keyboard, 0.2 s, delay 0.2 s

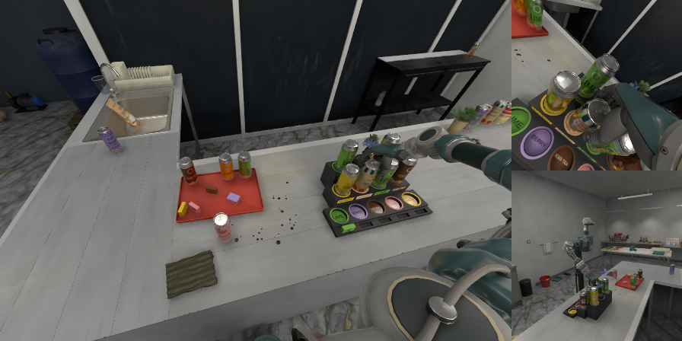R 440 539 525, -4 100 0, -43 -1 90, 65, tips 15 7 125, 24 86 126, 7 87 125, -10 41 61, -22 39 57. Base. Head -28 46. Camera 719, 0 72 69, 100 0 0

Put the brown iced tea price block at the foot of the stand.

> r15 s1 ring 0 0 1
